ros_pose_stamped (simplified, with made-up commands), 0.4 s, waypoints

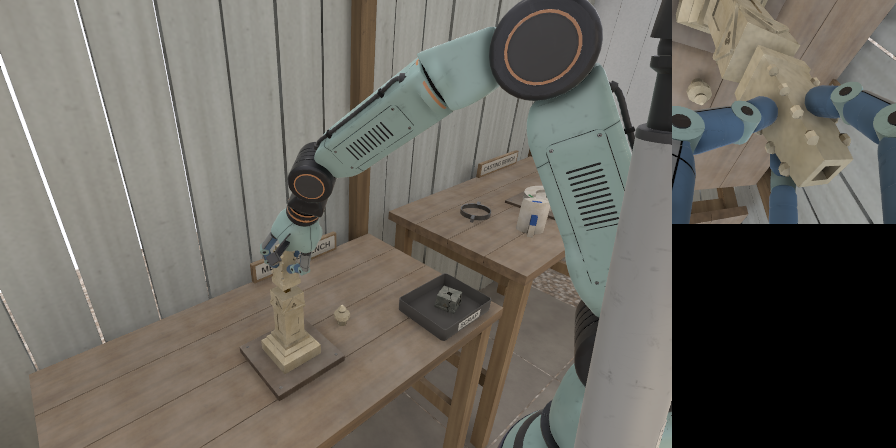R 513 172 271, 43 0 -90, 90 0 43, 25, tips 0 -13 144, 21 11 146, -21 12 146. Base. Camera -88 518 720, 70 -55 -46, -62 -79 0
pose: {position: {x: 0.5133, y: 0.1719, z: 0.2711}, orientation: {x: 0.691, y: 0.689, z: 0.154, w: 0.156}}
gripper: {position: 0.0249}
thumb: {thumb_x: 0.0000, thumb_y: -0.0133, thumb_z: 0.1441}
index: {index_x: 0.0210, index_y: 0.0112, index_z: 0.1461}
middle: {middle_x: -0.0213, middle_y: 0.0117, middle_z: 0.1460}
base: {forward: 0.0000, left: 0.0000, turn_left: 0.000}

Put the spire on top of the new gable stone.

pose: {position: {x: 0.5126, y: 0.1717, z: 0.2480}, orientation: {x: 0.691, y: 0.689, z: 0.155, w: 0.156}}
gripper: {position: 0.0099}
thumb: {thumb_x: 0.0000, thumb_y: -0.0058, thumb_z: 0.1407}
index: {index_x: -0.0101, index_y: 0.0030, index_z: 0.1291}
middle: {middle_x: 0.0086, middle_y: 0.0042, middle_z: 0.1300}
base: {forward: -0.0001, left: 0.0002, turn_left: 0.000}
